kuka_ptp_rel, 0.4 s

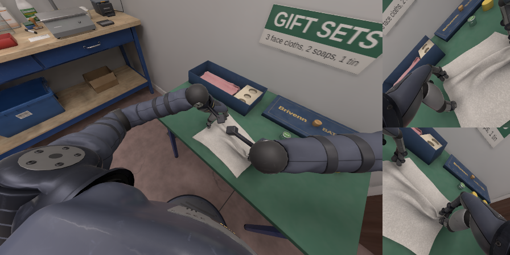R joints 97 28 -111 138 -125 100 -45, 387 -106 38, 0 -1 -100, 92 -40 0, 1, tips 18 35 125, 26 51 126, 8 51 124, -10 43 56, -22 41 51. L joints 48 35 -53 119 43 -82 32, 493 72 33, 0 0 -100, -84 54 0, 64, tips 15 -7 124, 24 -86 126, 6 -86 125, -10 -40 66, -21 -39 60. Torso joints 595. Base. Camera 117 30 496, 53 24 -81, 41 -91 0

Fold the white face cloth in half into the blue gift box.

R: PTP_REL {A1 0.00, A2 -0.05, A3 0.02, A4 0.01, A5 0.03, A6 0.05, A7 0.05}
R: GRIP(0.0)
L: PTP_REL {A1 -2.05, A2 0.56, A3 -0.77, A4 -0.16, A5 -1.81, A6 2.03, A7 -0.17}
L: GRIP(64.2)
